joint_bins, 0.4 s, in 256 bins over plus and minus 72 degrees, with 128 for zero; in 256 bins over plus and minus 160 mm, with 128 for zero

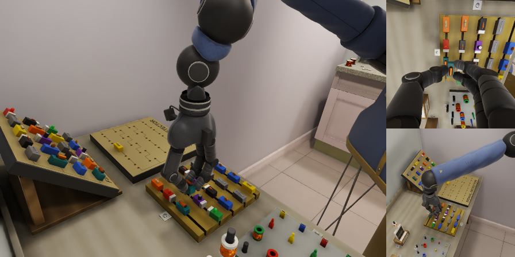R joints 116 0 -110 95 -67 24 -39, 689 207 879, 1 0 -100, -71 -71 -1, 9, tips 0 -16 175, 15 16 177, -15 16 177. Torso joints 524. Base. Camera 666 664 1261, 4 -88 -47, -99 -8 7

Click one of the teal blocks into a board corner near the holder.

129 144 124 137 128 126 120 0 128 128 128 128 128 128 128 128 128 128 128 128 128
